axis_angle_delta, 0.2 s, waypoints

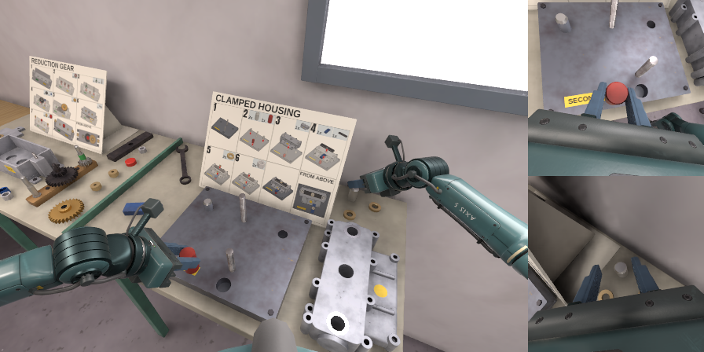R 660 -253 940, 63 32 -71, 45 -89 -1, 49. L 400 171 955, 47 -43 -77, -68 -74 0, 31. Base. Head 2 41. Camera 114 3 1433, 75 2 -66, 3 -100 0

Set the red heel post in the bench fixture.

right position: 0.0 0.0 0.0
left position: -2.1 -4.3 0.2; rotation: 0.00 -0.01 -1.00 7.0; gripper: 0.0
base: 0.0 0.0 0.0
